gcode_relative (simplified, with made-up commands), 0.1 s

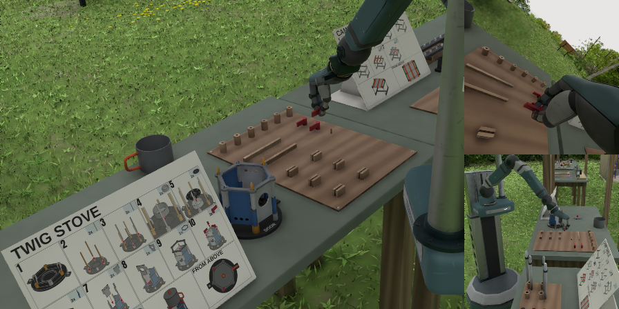R 614 341 114, 7 4 -100, 86 50 8, 3, tips 15 36 124, 21 54 125, 4 54 125. Base. Camera -719 353 737, 86 15 -49, 12 -99 -10

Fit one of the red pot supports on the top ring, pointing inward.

G91 G1 X-21.3 Y8.6 Z2.6 A0.2 B0.0 C1.8 S0.0
